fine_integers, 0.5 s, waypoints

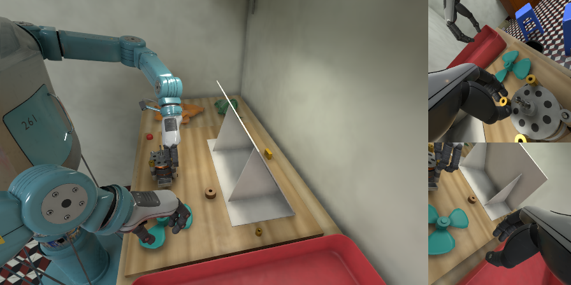R 429 -308 166, 0 0 -100, 92 39 0, 32, tips 15 23 124, 24 70 125, 6 70 126. L 454 -32 112, 1 1 -100, -2 100 1, 18, tips 15 -30 123, 24 -63 125, 6 -63 124. Base. Camera 482 -544 547, 16 79 -60, 98 -20 1
42887,-30770,16638,17327,26159,41,3162,1505,2335,12448,2391,6986,12521,615,7008,12552,45432,-3208,11166,-267,31363,144,1751,1532,-3012,12348,2438,-6253,12533,625,-6274,12426,0,0,0

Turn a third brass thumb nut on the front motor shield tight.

42899,-30780,16624,17330,26156,29,3166,1472,2375,12424,2368,6965,12515,613,7001,12556,45347,-3288,11150,-12414,28877,79,1927,1546,-3062,12393,2439,-6426,12535,624,-6392,12524,5,-4,0
